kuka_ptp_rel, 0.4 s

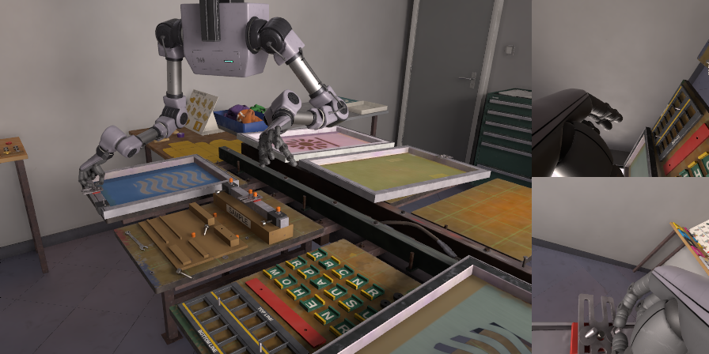R joints -11 8 96 -27 -72 73, 373 -406 41, -1 1 -100, 43 -90 -1, 0, tips 15 35 108, 22 55 110, 5 44 68, -11 40 60, -27 37 55. L joints -24 35 132 -11 -51 4, 427 413 282, 42 53 -74, -90 36 -26, 96, tips 15 12 123, 26 -105 124, 5 -106 125, -16 -106 122, -40 -102 103. Torso joints 707. Base. Camera 1434 855 668, -84 -40 -36, -43 90 0

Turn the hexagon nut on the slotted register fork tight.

R: PTP_REL {A1 9.55, A2 -2.58, A3 -9.32, A4 -1.74, A5 -19.76, A6 26.75}
R: SET_thumb({thumb_x 0.2, thumb_y 1.9, thumb_z -0.8})
R: SET_index({index_x -1.0, index_y -1.3, index_z -1.0})
R: SET_middle({middle_x 0.0, middle_y 0.0, middle_z -3.9})
R: SET_ring({ring_x 0.0, ring_y 1.0, ring_z -1.8})
R: SET_little({little_x 0.0, little_y 1.0, little_z -2.1})
L: PTP_REL {A1 -0.14, A2 0.11, A3 0.04, A4 -0.07, A5 0.03, A6 0.17}
